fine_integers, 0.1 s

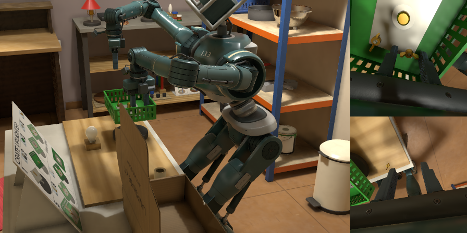R 403 -265 973, 0 0 -100, -19 -98 0, 44. L 384 56 886, -1 -1 -100, -99 -15 1, 39. Base. Camera 783 1568 1522, -31 -87 -39, -94 34 0
40288,-26474,97293,31263,-3043,44,4374,38432,5610,88648,23756,-20349,55,3890,0,0,0

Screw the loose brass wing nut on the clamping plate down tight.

40292,-26465,97298,31261,-3042,46,4374,38432,5610,89548,23777,-20310,56,3890,-8,-2,-1
